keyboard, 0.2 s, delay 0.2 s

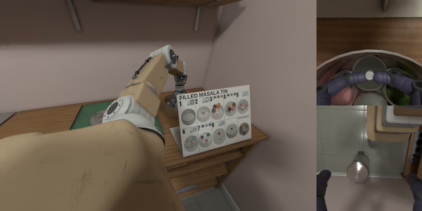R 301 377 -225, 0 100 0, -26 0 96, 126, tips 0 -74 146, 0 74 147. L 153 459 590, 8 96 -25, -95 0 -30, 9, tips 0 14 127, 0 -12 128. Base. Head 75 35. Camera 502, 0 58 82, 100 0 0

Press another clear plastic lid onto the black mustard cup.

L> r1 x9
